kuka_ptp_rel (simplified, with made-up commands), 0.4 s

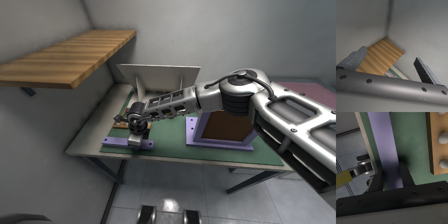R joints 86 -13 -115 75 -88 54 -1, 362 166 39, 0 21 -98, 100 -1 0, 33. L joints 151 5 -112 38 -97 94 -131, 533 209 741, 73 50 -45, 57 -82 0, 110. Torso joints 417. Base. Head 5 46. Camera 120 7 511, 69 6 -72, 8 -100 0

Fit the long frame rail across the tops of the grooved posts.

R: PTP_REL {A1 9.88, A2 11.17, A3 2.25, A4 18.44, A5 1.33, A6 1.20, A7 5.35}
R: GRIP(23.2)
L: PTP_REL {A1 0.00, A2 0.24, A3 -0.01, A4 0.54, A5 -0.01, A6 -0.03, A7 0.32}
SET_torso({t1 1.0})
